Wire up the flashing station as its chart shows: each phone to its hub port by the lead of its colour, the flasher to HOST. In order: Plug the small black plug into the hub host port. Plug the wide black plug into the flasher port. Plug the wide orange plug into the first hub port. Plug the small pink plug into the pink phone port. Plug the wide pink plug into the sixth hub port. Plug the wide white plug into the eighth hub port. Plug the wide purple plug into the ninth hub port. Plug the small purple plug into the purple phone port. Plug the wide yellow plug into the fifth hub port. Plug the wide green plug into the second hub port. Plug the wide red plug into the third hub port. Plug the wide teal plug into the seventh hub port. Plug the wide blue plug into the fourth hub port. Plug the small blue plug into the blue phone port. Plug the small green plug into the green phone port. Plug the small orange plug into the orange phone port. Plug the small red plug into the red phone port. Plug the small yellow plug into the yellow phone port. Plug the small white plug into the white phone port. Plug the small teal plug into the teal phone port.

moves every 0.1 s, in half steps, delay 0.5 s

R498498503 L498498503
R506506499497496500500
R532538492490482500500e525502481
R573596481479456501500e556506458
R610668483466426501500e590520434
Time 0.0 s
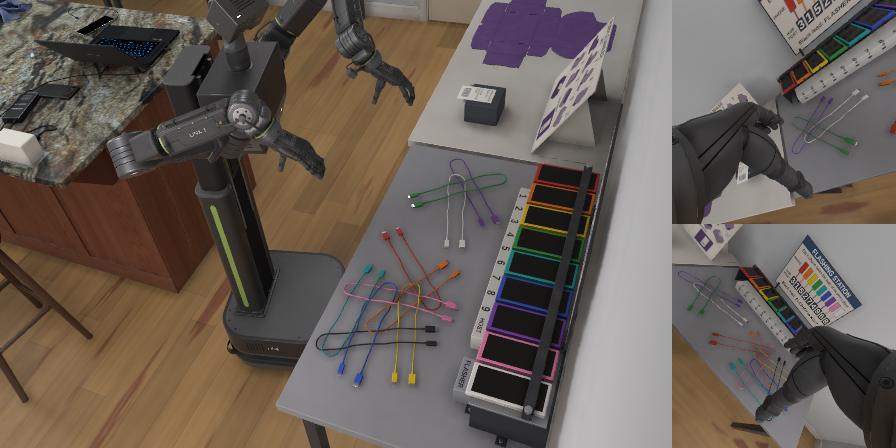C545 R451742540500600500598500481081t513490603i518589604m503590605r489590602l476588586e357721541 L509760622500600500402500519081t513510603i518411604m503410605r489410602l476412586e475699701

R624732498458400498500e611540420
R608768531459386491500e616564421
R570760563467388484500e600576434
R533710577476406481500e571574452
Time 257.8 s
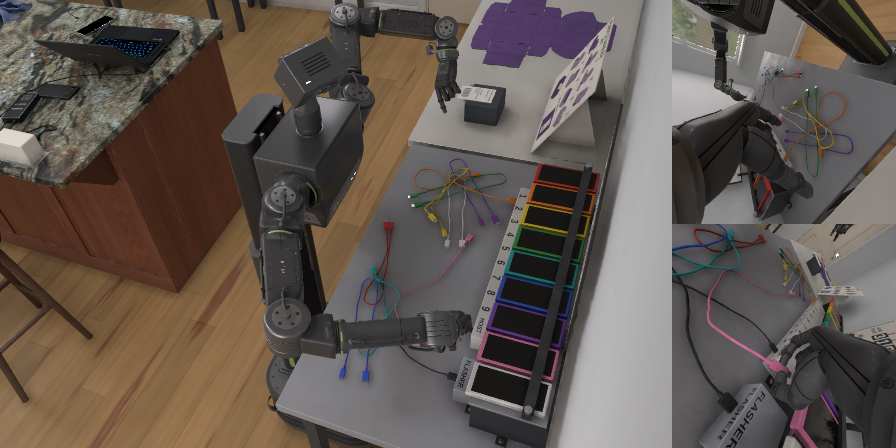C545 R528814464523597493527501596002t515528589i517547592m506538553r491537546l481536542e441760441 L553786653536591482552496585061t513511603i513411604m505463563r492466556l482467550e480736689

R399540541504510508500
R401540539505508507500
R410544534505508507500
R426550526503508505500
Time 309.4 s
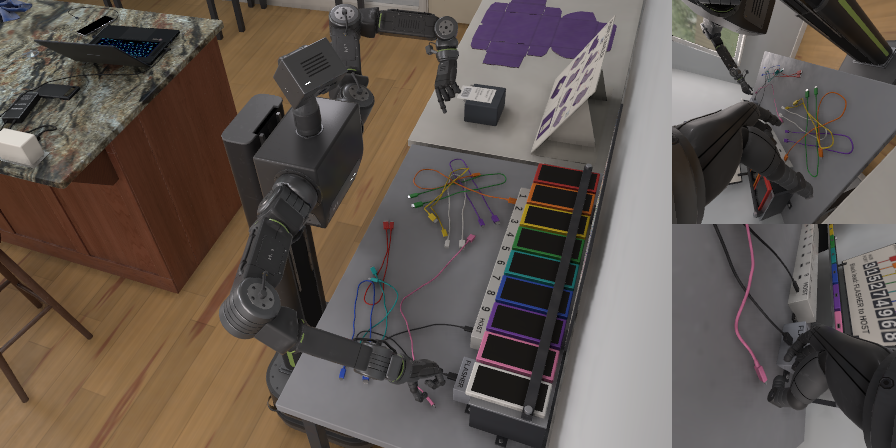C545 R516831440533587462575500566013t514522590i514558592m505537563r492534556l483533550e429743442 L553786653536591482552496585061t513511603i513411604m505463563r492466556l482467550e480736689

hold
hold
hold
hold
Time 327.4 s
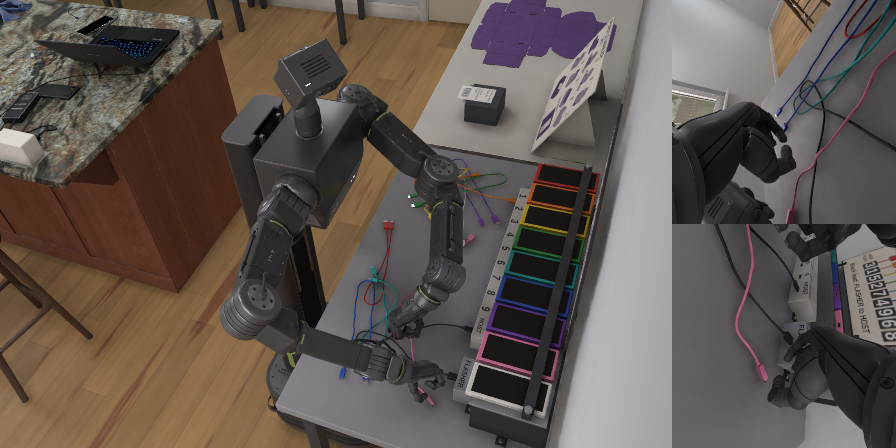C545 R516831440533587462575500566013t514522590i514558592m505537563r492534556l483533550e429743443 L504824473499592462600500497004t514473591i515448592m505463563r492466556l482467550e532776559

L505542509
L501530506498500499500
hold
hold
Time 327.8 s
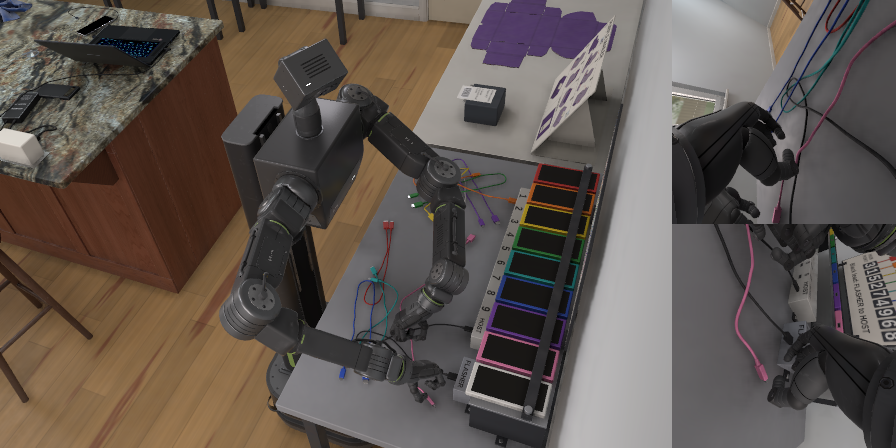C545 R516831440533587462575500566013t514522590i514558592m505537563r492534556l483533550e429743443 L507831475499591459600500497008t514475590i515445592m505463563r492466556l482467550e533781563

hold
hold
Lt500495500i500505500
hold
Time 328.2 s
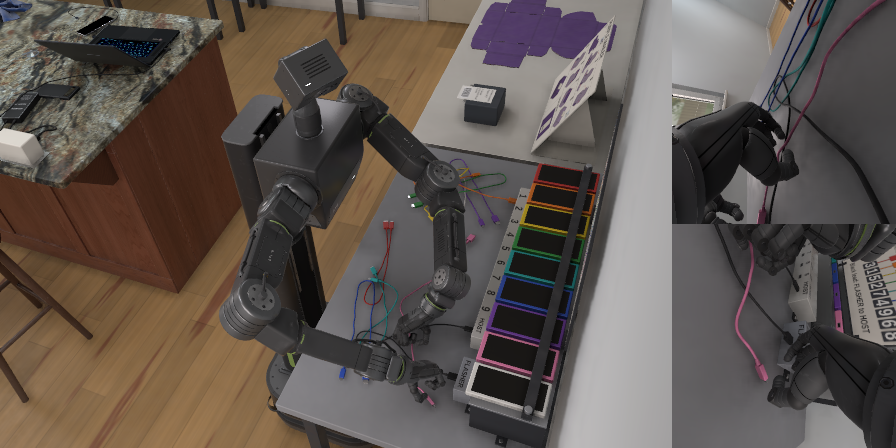C545 R516831440533587462575500566013t514522590i514558592m505537563r492534556l483533550e429743443 L507837476498591458600500496009t514476590i515445592m505463563r492466556l482467550e532784564

Li500505500
Li501505500
Li501505500
Lt500499500i501506500
Lt500497500i500505499
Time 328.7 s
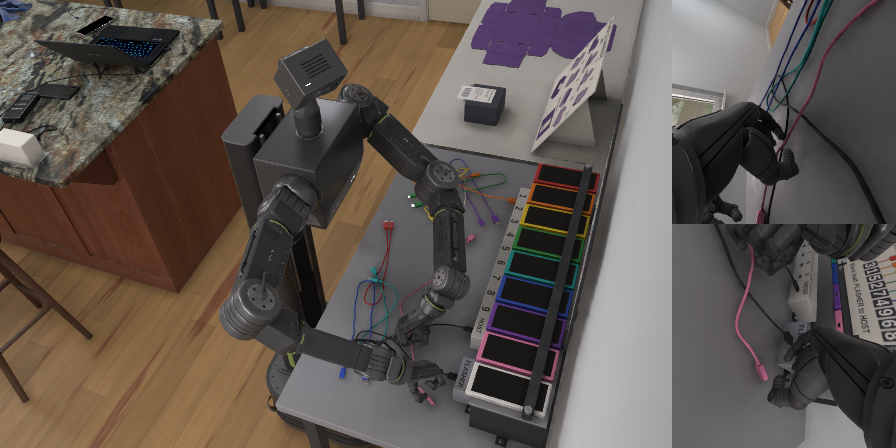C545 R516831440533587462575500566013t514522590i514558592m505537563r492534556l483533550e429743443 L507837476499591458600500496004t514473590i515448592m505463563r492466556l482467550e532785564

Lt500496500i500505499
Lt500496500i501505498
Lt500496500
Lt500495497i501505496
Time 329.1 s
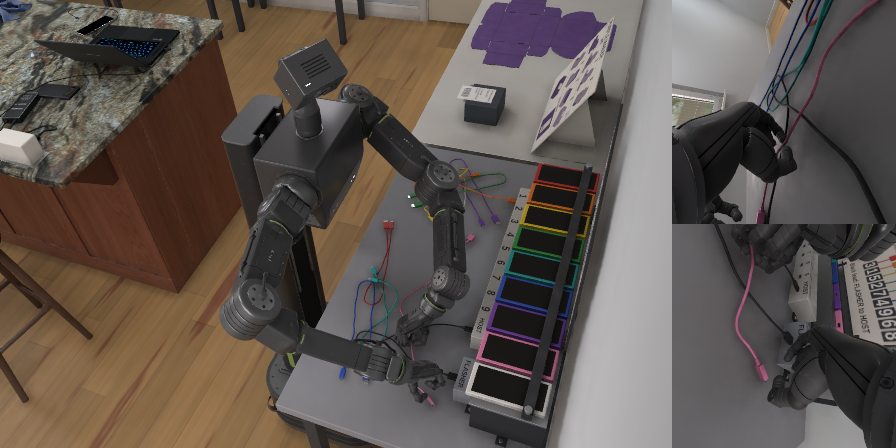C545 R516831440533587462575500566013t514522590i514558592m505537563r492534556l483533550e429743443 L507837476499591458600500496000t514471590i516454592m505463563r492466556l482467550e532785564

Lt502485491i503515489m500500498r500500498l500500498
Lt504477483i505522480m500500497
Lt504475480i506523477r500500497l501500498
Li506521480m500500497l501500498
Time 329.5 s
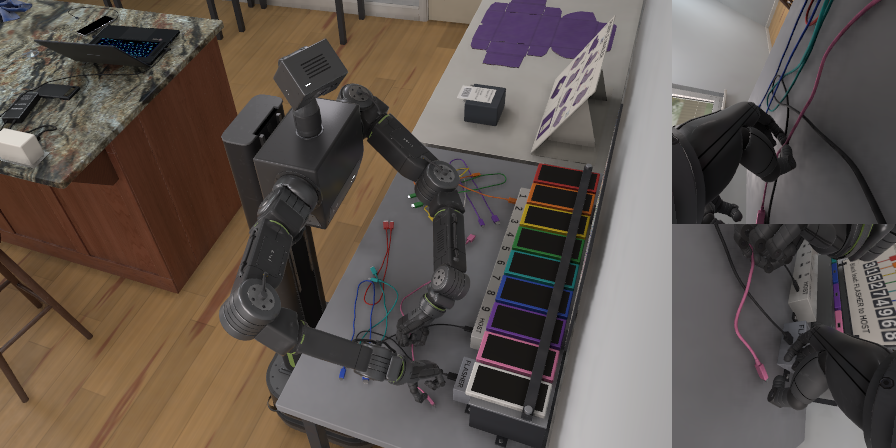C545 R516831440533587462575500566013t514522590i514558592m505537563r492534556l483533550e429743443 L507837476499591458600500496000t515469591i516456593m505463563r492466556l482467550e532785564

Lt507479484i505518482m500500497r500500498
L499490502t509482488i503512491r500500498l500500498
L496476499t508483489i502509494m500500497r500500498l500500498e505482494
L492462497t509483488i503510491r500500498
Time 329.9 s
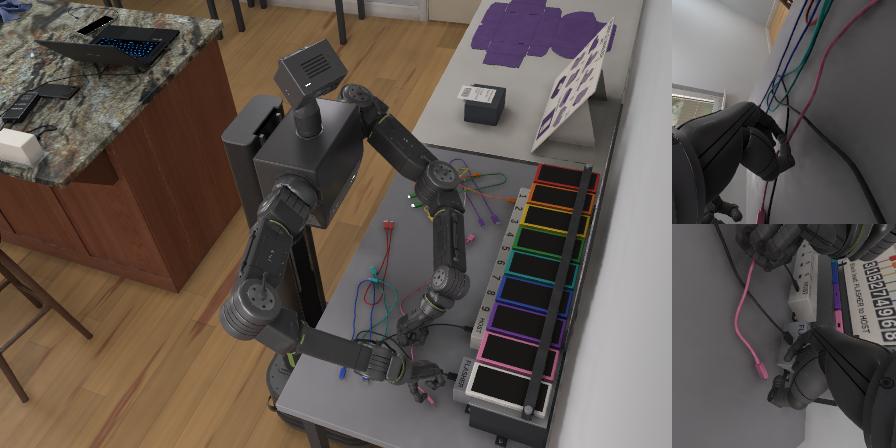C545 R516831440533587462575500566013t514522590i514558592m505537563r492534556l483533550e429743443 L507837476499591458600500496000t513463588i517463589m505463560r492466553l482467548e532785564

L491454495t509483487i503511488m500500498r500500498l500499498
L488450493503500500500t509483487m500500498r500500498
L486450492504500501500m500500498r500499498
L485452490507500501500m500500498l500499499
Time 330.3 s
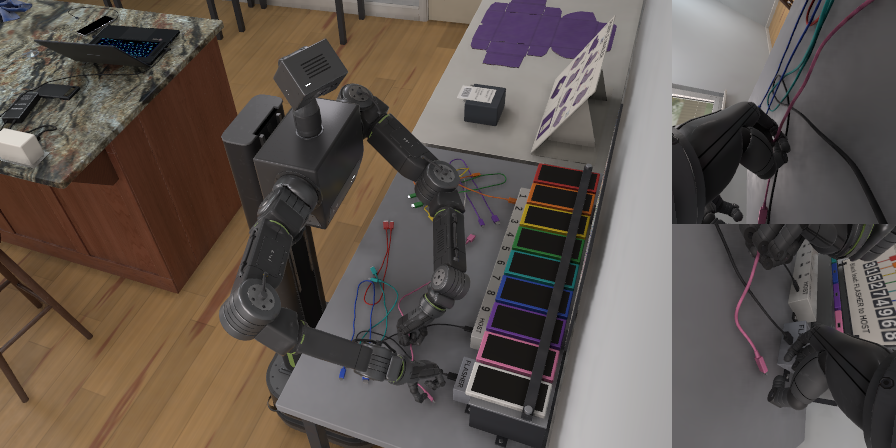C545 R516831440533587462575500566013t514522590i514558592m505537563r492534556l483533550e429743443 L507836476499591458600500496000t510458586i518469585m505463557r492467551l482467546e532784564

L486454489507500501500m500500498l500499499
L486462492507500501500t509487489i501503499r499499499
L491476495t507489491i499499505l500499499
hold
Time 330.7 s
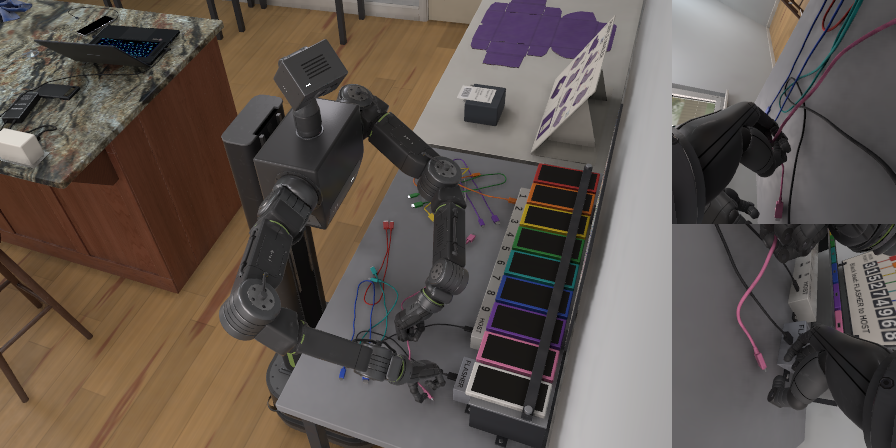C545 R516831440533587462575500566013t514522590i514558592m505537563r492534556l483533550e429743443 L506828474499591459600500496000t510456585i518470585m505462555r492466549l482466544e533779562

Li500499502r500499499
Lt506492493
hold
Lt506492492r500499500l499500500
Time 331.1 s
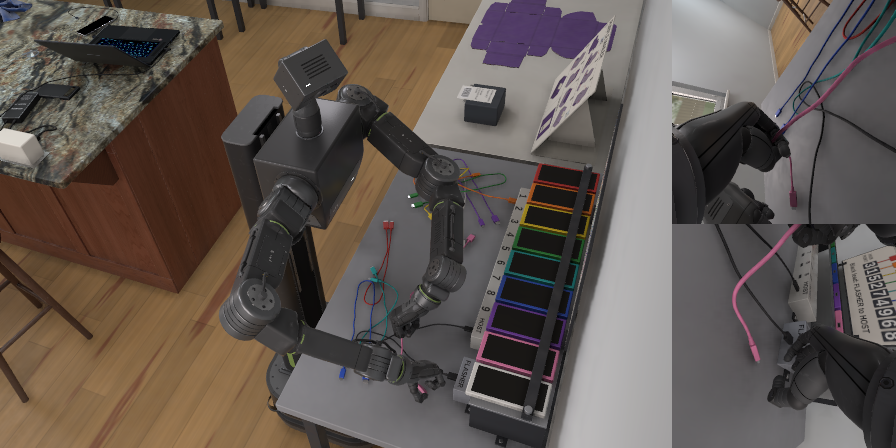C545 R516831440533587462575500566013t514522590i514558592m505537563r492534556l483533550e429743443 L504822472498593462600500497000t513449583i520479577m505462553r491465548l482465543e531775559

hold
hold
hold
hold
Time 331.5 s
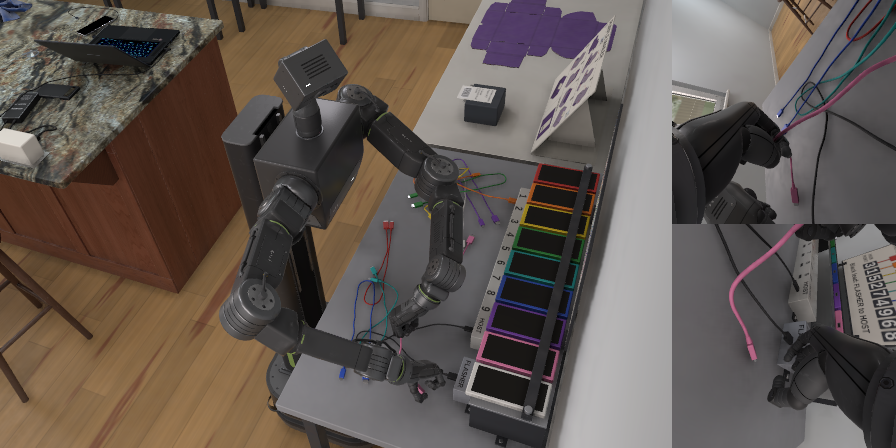C545 R516831440533587462575500566013t514522590i514558592m505537563r492534556l483533550e429743443 L504822472498593463600500497000t513447583i521479577m505462553r491464547l482465543e531775559

hold
hold
hold
hold
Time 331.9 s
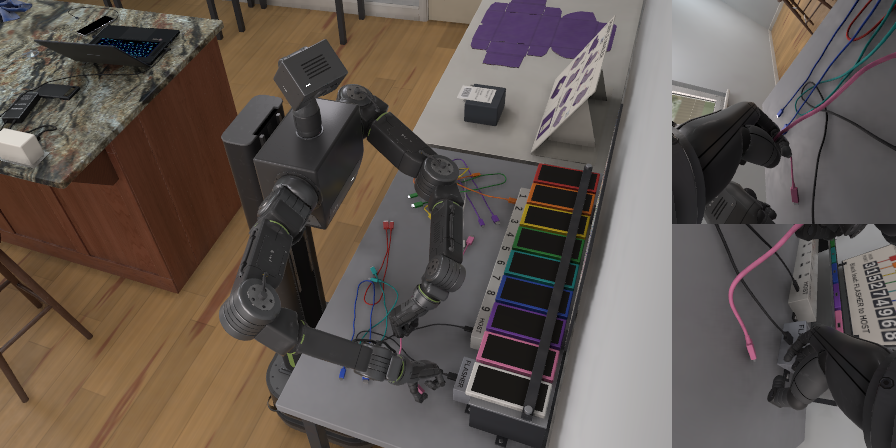C545 R516831440533587462575500566013t514522590i514558592m505537563r492534556l483533550e429743443 L503822472498593463600500497000t513447583i521479577m505462553r491464547l481465543e531775559

hold
R492496514500504500500 L493500499490500500500
R484494520502506501500 L487502494483500499500
R478492528503508502500 L481504492476500501500
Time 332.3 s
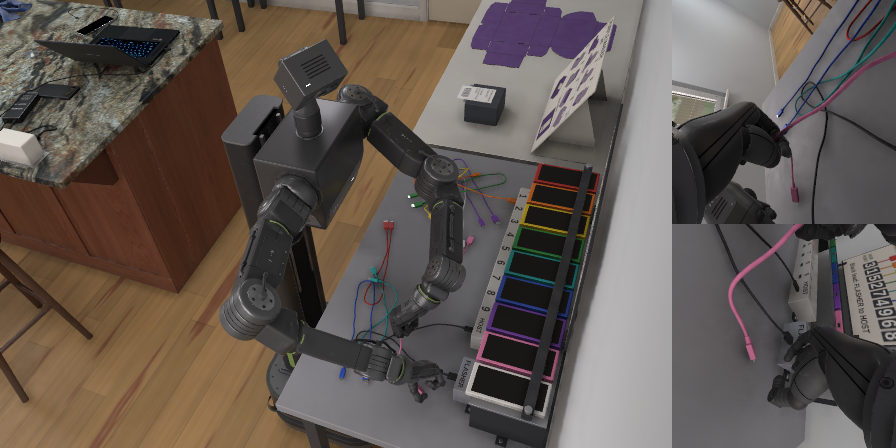C545 R516831440533587462575500566013t514522590i514558592m505537563r492534556l483533550e429743443 L503822472498593463600500497000t513447583i521479577m505462553r491464547l481465543e531775559

R475494529503510502500 L479506491474500500500
R473494527503510502500 L480506490473500502500
R475494526503510502500 L480506490474500500500e503520512
R481496518 L485504493482500501500
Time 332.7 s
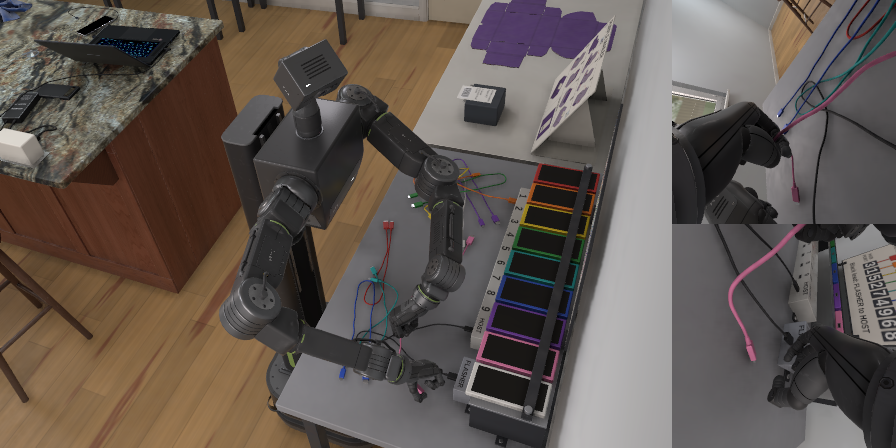C545 R515831441532587462576500565013t514522590i514558592m505537563r492534556l483533550e430741443 L503822471499591459600500497000t513447583i521479577m505462553r491464547l481465543e532776559

R489496511
R495498506
hold
hold
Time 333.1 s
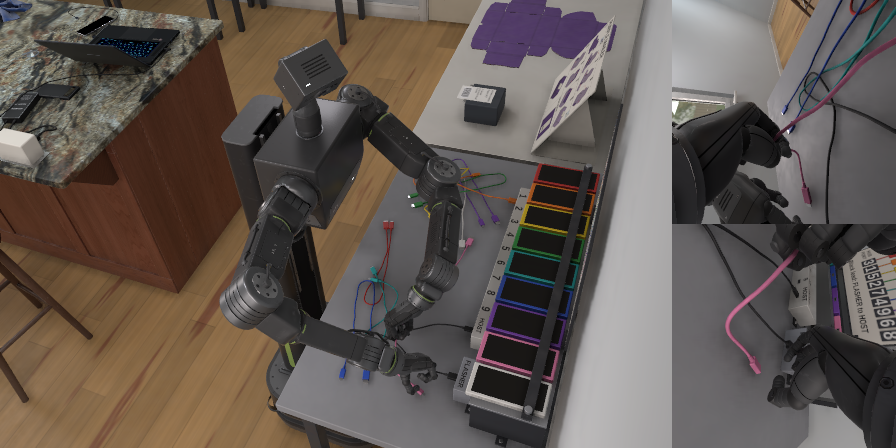C545 R511830445529588462580500560013t514522590i514558592m505537563r492534556l483533550e432735444 L500823469498584446600500496000t513447583i521479577m505462553r491464547l481465543e533780562

hold
hold
R499496504
hold
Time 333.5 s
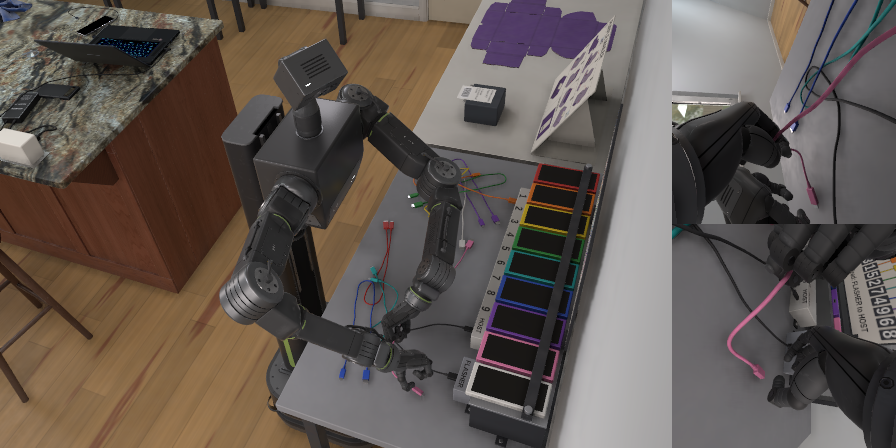C545 R509830446528588462581500559013t514522590i514558592m505537563r492534556l483533550e432733444 L499824468498582443600500497000t513447583i521479577m505462553r491464547l481465543e533781563

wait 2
R499506502505492522500
R500512500514484544500
R500518500520478559500
R501520498522476566500
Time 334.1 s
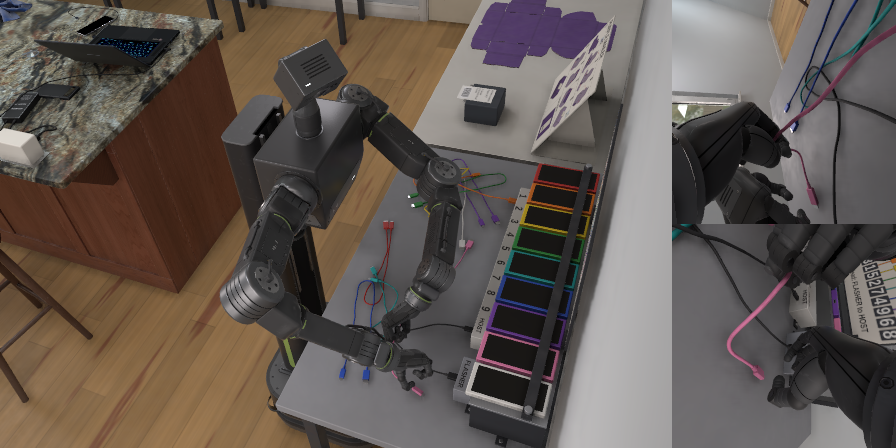C545 R510830447528588462580500559013t514522590i514558592m505537563r492534556l483533550e432733444 L499824468498582443600500497000t513447583i521479577m505462553r491464547l481465543e533781563

R500520497522474566500
R500522500522474563500
R499526504517482544500
R499530504
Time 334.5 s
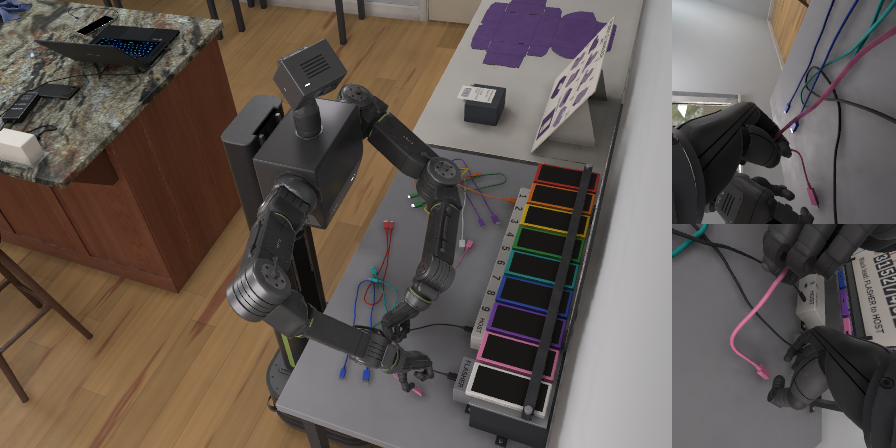C545 R509832446513594469575511565013t514522590i514558592m505537563r492534556l483533550e439731445 L498824468498582443600500497000t513447583i521479577m505462553r491464547l481465543e533781563

R499524504
R498512503
hold
hold
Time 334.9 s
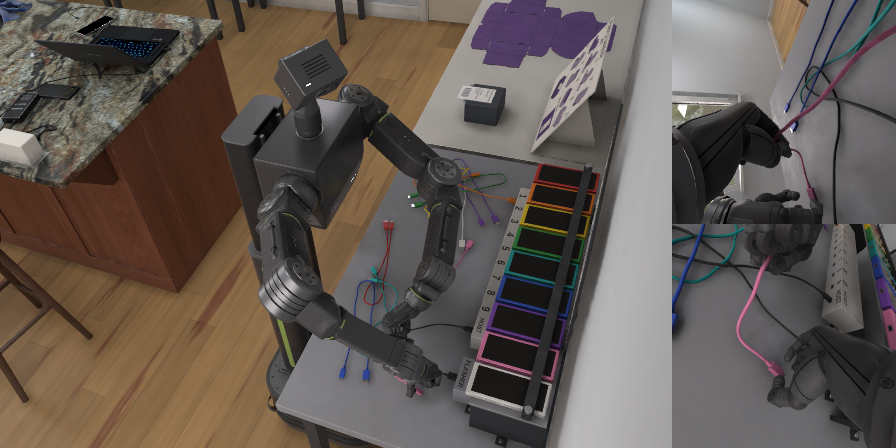C545 R508836446483597480558526577013t514522590i514558592m505537563r492534556l483533550e454734445 L499824468498582443600500497000t513447583i521479577m505462553r491464547l481465543e533781563

hold
Rt500505500i500496501
L499498502
Ri500496500
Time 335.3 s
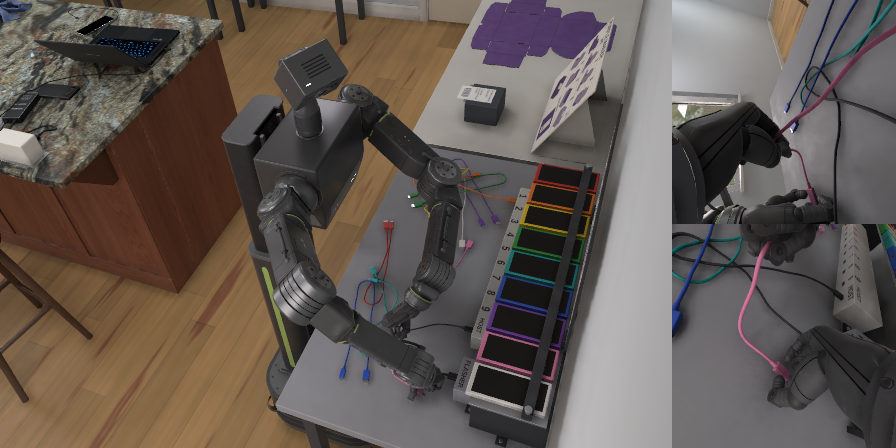C545 R508839446480596482557527578013t514522590i514557591m505537563r492534556l483533550e456737445 L498824468498582443600500497000t513447583i521479577m505462553r491464547l481465543e533781563

Ri501495500
Rt500501500
Rt500501500i500496500
Rt500502500i500495500
Rt500503498i500496498m500500499r500500499
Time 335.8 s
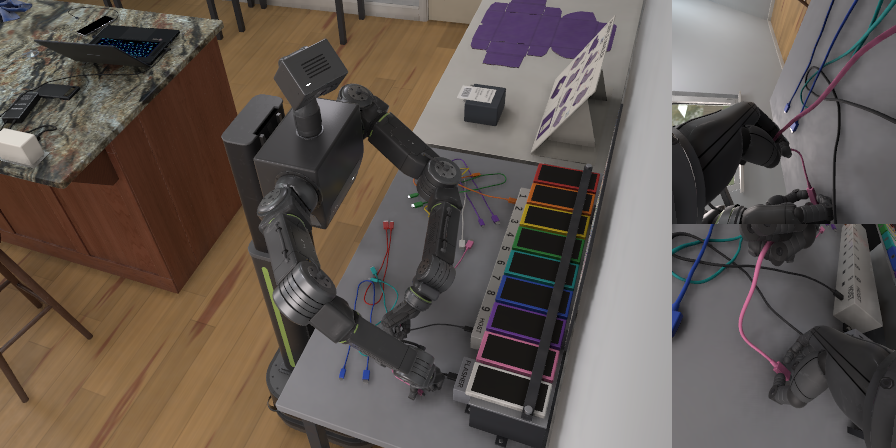C545 R508839446480596482557526578007t515526590i515553591m505537563r492534556l483533550e456737445 L498824468498582443600500497000t513447583i521479577m505462553r491464547l481465543e533781563

R499500502t502513493i503488492m500500497r500500498l500500498
Rt503522485i505481484r500500497
Rt503524484i505479483m500500497l500500498
Rt504525482i506478482m500500497r500500498l501500498
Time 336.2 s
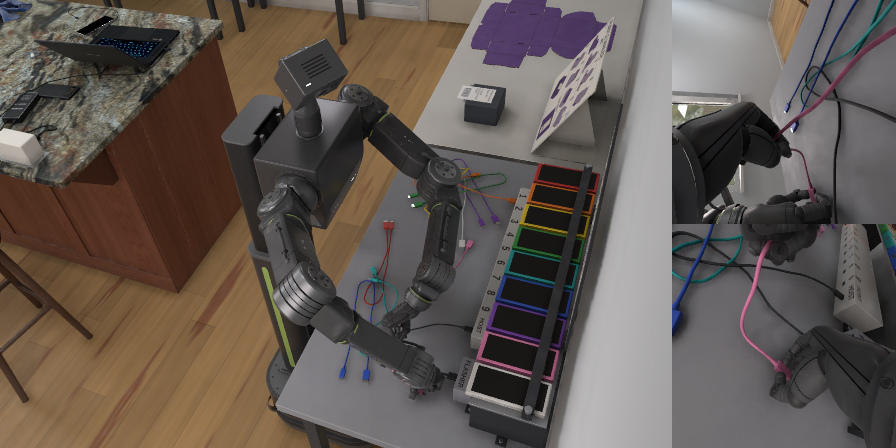C545 R508839446480596482557527578004t514527591i515549592m505537563r492534556l483533550e456737445 L498823468498582443600500497000t513447583i521479577m505462553r491464547l481465543e533781563

Rr500500498
Rm500500497r500500498l500500498
Ri506477482r500500498l500500498
hold
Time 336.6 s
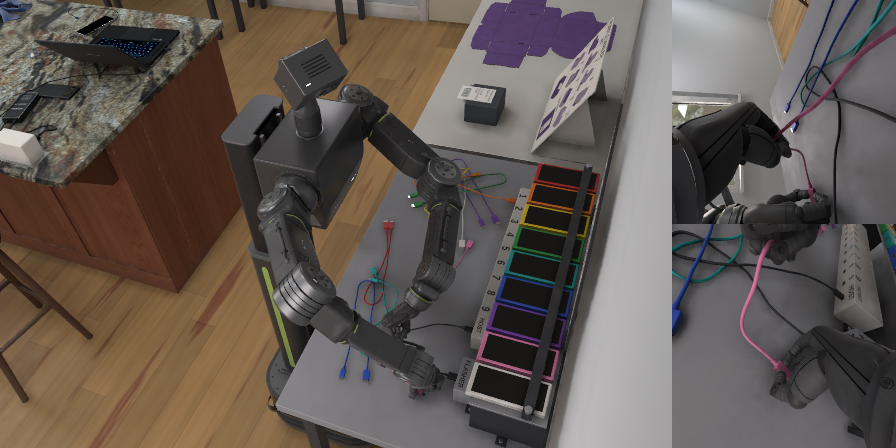C545 R508839446480596482557527578003t515527590i515548591m505537560r492534553l482533548e456737445 L498823468498582443600500497000t513447583i521479577m505462553r491464547l481465543e533781563

Rt502525481m500500498r500500498l500500498
hold
hold
Ri506477481m500501498r500501498l500501499 L501506506503500500500t506496495i499496505l500501501
